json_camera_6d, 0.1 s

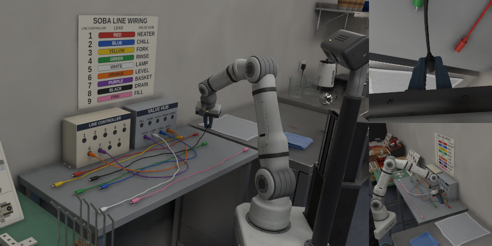R 114 9 1913, 4 75 67, -95 -17 25, 13. Base. Camera 681, 9 -94 -32
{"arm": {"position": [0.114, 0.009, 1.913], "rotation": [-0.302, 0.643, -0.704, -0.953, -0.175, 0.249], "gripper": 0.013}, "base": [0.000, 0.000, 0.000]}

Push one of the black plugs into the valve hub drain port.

{"arm": {"position": [0.098, -0.001, 1.884], "rotation": [-0.155, 0.666, -0.730, -0.987, -0.126, 0.095], "gripper": 0.000}, "base": [0.000, 0.000, 0.000]}
